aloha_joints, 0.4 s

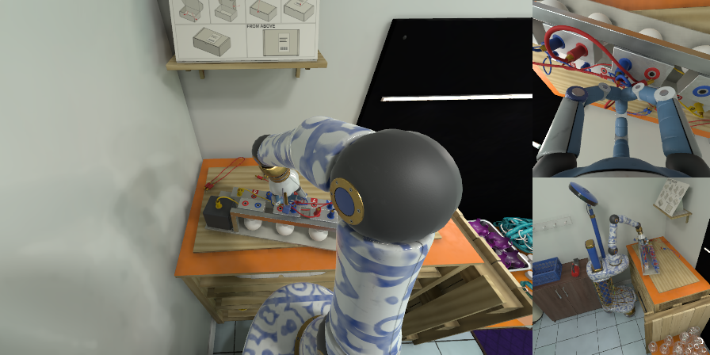R joints -26 9 -7 119 -27 51 -23, 450 41 1057, 19 -33 -93, 54 82 -18, 0, tips 0 -7 135, 5 4 134, -7 4 135. Torso joints 571. Base. Head -3 46. Camera 21 147 1597, 70 -4 -72, -5 -100 0
[-0.455, 0.152, -0.121, 2.077, -0.467, 0.897, -0.395, 0.00, 0.000, -0.007, 0.135, 0.005, 0.004, 0.134, -0.007, 0.004, 0.135, 0.571, 0.000, 0.000, 0.000, -0.052, 0.800]

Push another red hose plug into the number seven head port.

[-0.454, 0.160, -0.122, 2.072, -0.467, 0.893, -0.396, 0.00, 0.000, 0.001, 0.130, -0.001, 0.000, 0.129, 0.001, -0.001, 0.129, 0.571, 0.000, 0.000, 0.000, -0.052, 0.801]
